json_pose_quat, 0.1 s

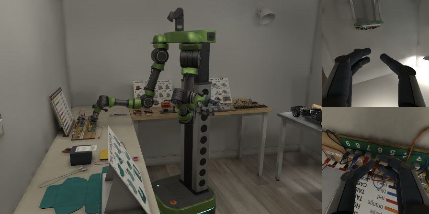R 595 -435 58, 32 -35 -88, 15 94 -32, 6, tips 0 -9 145, 12 18 147, -12 10 145. L 260 722 359, 0 98 -21, -97 5 23, 21, tips 0 20 145, 12 -18 146, -12 -19 146. Base. Camera 1020 1674 672, -43 -87 -24, -89 45 -1
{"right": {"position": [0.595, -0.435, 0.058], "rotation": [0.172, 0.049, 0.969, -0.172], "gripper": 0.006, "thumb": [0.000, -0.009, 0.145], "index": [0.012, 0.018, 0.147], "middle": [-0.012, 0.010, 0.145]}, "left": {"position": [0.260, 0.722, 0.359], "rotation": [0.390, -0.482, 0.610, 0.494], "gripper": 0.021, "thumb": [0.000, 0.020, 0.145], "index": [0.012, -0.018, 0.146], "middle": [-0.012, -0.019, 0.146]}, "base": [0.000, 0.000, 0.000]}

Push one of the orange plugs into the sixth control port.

{"right": {"position": [0.606, -0.438, 0.056], "gripper": 0.000, "thumb": [0.000, 0.002, 0.141], "middle": [-0.012, -0.009, 0.135]}, "left": {"rotation": [0.389, -0.482, 0.611, 0.493]}}
